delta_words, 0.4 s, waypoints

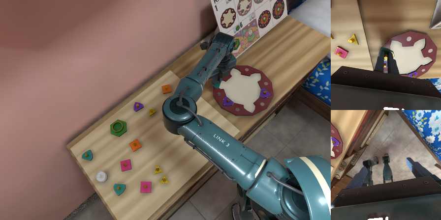R 603 615 382, 0 100 0, 100 0 8, 110. L 125 761 497, 1 100 0, 91 -1 41, 11. Base. Camera 1668, -10 89 44, 99 11 0

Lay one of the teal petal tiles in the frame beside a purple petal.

L right 27 down 32 away 29 ccw 4 close 3 B500500500
